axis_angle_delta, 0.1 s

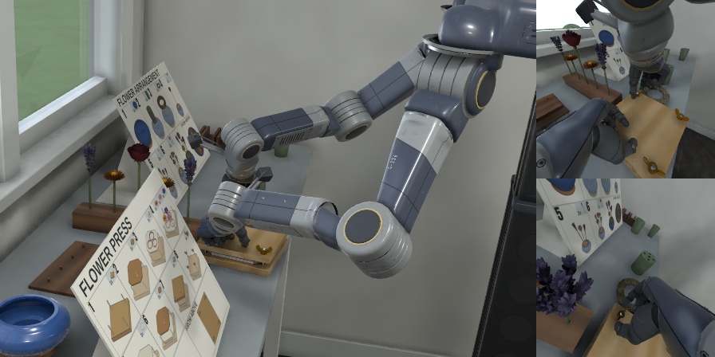R 518 -6 63, 12 5 -99, 10 -99 -4, 18, tips 14 23 124, 15 70 125, 7 44 74, -10 40 66, -22 39 59. L 457 111 56, -27 -52 -81, -87 49 -2, 12, tips 19 -30 123, 17 -70 125, 6 -44 73, -10 -41 64, -21 -39 59. Base. Camera 73 1392 730, 23 -90 -37, -96 -28 9

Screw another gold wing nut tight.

right position: 0.0 0.1 0.2; rotation: 0.00 0.01 1.00 9.3; gripper: 2.6; thumb: 0.1 -0.4 0.0; index: -0.1 0.4 0.0; middle: 0.0 0.0 0.0; ring: 0.0 0.0 -0.1; little: 0.0 0.0 0.0
left position: -0.4 0.0 -1.3; rotation: 0.82 0.53 -0.19 1.4; gripper: 2.1; thumb: -0.3 0.8 0.2; index: -0.2 -0.2 0.1; middle: 0.0 0.0 -0.1; ring: -0.1 0.0 -0.1; little: 0.0 0.0 0.0
base: 0.0 0.0 0.0
